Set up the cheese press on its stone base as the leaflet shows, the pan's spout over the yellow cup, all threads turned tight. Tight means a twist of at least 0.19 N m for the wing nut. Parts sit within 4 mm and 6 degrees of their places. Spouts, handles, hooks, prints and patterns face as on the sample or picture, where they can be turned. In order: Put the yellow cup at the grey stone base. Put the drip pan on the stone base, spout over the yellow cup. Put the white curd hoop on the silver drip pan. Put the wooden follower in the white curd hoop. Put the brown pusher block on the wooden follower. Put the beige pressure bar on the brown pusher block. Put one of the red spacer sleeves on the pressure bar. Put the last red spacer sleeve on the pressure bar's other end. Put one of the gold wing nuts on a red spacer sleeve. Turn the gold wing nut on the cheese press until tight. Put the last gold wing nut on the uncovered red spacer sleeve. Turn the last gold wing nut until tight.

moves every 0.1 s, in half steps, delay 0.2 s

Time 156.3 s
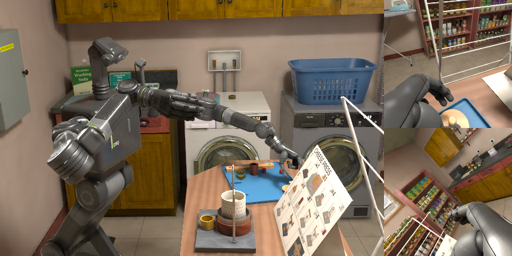C519 R500583569597516516517496401096t515488623i521606624m504606625r487607622l472604602e412611527 L598694670495584446400500510039t515480624i523427626m506427625r490460566l479461560e511640741

L497496497
hold
hold
L497496499
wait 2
L497510499500498500500t500495500i500505500m500504500
L496522500t500494500
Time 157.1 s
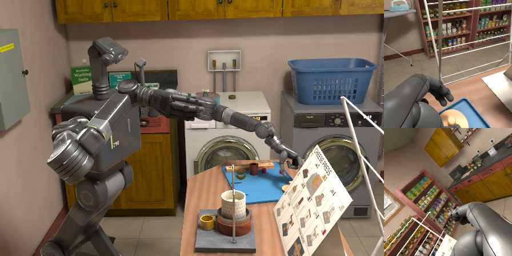C519 R500583569597516516517496401096t515488623i521606624m504606625r487607622l472604602e412611527 L598694670495584446400500510039t515480624i523427626m506427625r490460566l479461560e511639741

L495530498t500494500i500506500m500504500
L497526499t500495500i500506500m500504500
L498524501t500496500i500506500m500504500
L498520501t500495500i500506500m500504500
L497512499t500495500i500506500m500504500
